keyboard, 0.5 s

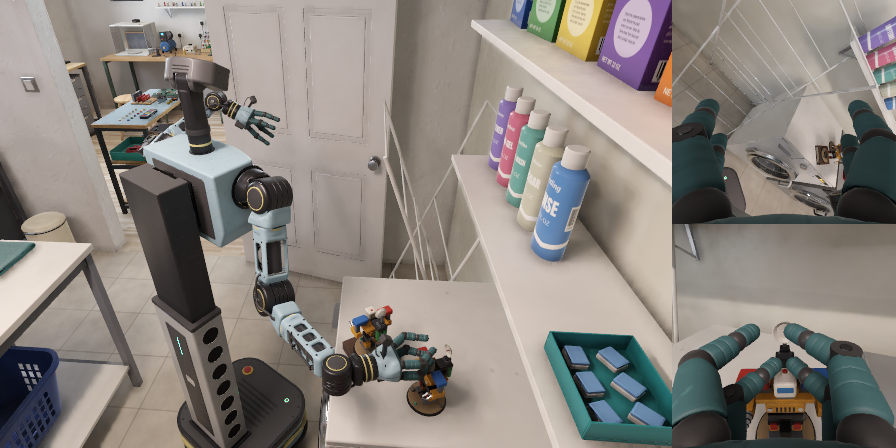R 203 783 656, 96 3 28, 28 0 -96, 21, tips 19 -29 131, 19 8 131, -19 10 131, -19 -10 131. L -244 545 1478, 87 49 -11, 31 -70 -65, 112, tips 19 66 131, 19 -66 131, -19 -66 131, -19 66 131. Base. Camera 958, -1 54 84, 100 1 0

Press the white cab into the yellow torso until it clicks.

R> d1 f12
